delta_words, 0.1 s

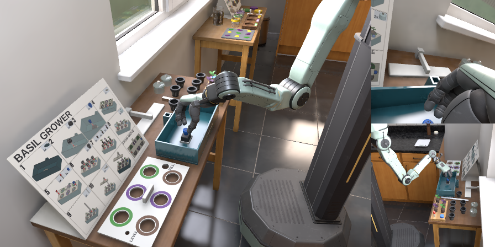R -3 647 849, -20 98 -5, -53 -6 84, 31, tips 20 30 148, 32 79 150, 8 80 149, -13 51 70. Base. Camera 730, 0 60 80, 100 1 0

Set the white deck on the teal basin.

R left 16 up 23 near 36 tipaway 1 ccw 6 tipright 2 open 5t500499500i499504500m500503501r500499506 B500500500
